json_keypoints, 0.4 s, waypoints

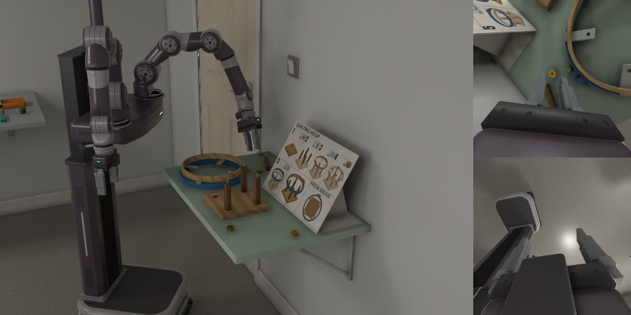R 117 -398 151, 0 0 -100, 0 -100 0, 94. L 519 169 110, 26 -41 -87, -86 30 -40, 28. Base. Camera 942 -2072 972, -20 91 -37, 98 21 -1
{"right": {"points": [116.7, -398.3, 270.6, 117.2, -340.8, 150.9, 117.3, -454.8, 150.4]}, "left": {"points": [487.5, 218.8, 214.3, 498.2, 176.5, 100.0, 539.6, 162.0, 119.2]}, "base": [0.0, 0.0, 0.000]}

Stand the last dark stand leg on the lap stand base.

{"right": {"points": [116.7, -397.9, 270.7, 117.2, -340.6, 150.8, 117.4, -454.6, 150.5]}, "left": {"points": [507.0, 299.5, 179.0, 517.6, 232.4, 77.2, 563.5, 236.6, 90.4]}, "base": [-0.1, 0.2, 0.000]}
